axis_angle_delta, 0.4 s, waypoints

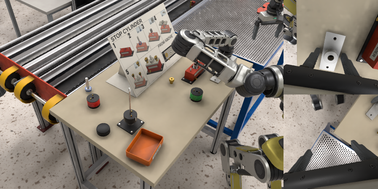R 402 -32 967, 0 0 -100, 0 100 0, 110. L 327 204 813, 0 0 -100, 75 66 0, 60. Base. Camera -681 773 1699, 72 -12 -68, -17 -99 0

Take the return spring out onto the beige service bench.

left position: 0.0 0.1 1.8; rotation: -0.21 0.03 0.98 0.5; gripper: 6.0
base: 0.0 0.0 0.0
